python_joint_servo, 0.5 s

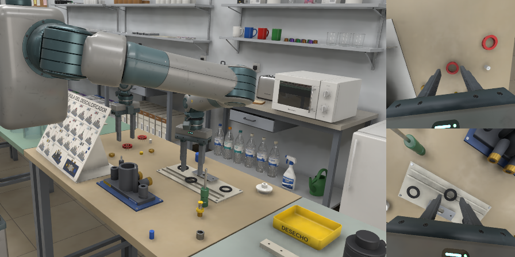R joints 80 26 -106 95 -102 71 51, 591 -109 55, 0 0 -100, -36 93 0, 58. L joints 86 50 -115 91 -94 61 -47, 609 375 51, 0 0 -100, 100 1 0, 62. Torso joints 856. Base. Camera -276 -1027 590, 66 70 -28, 74 -67 5
right.servo_j([1.391, 0.459, -1.843, 1.666, -1.778, 1.243, 0.893])
right.gripper.move(0.058)
left.servo_j([1.496, 0.874, -2.013, 1.591, -1.640, 1.072, -0.820])
left.gripper.move(0.062)
torso.move(0.856)
base.move(0.000, 0.000, 0.000)

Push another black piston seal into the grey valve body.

right.servo_j([1.392, 0.463, -1.843, 1.668, -1.779, 1.243, 0.891])
left.servo_j([1.497, 0.872, -2.013, 1.594, -1.641, 1.074, -0.814])
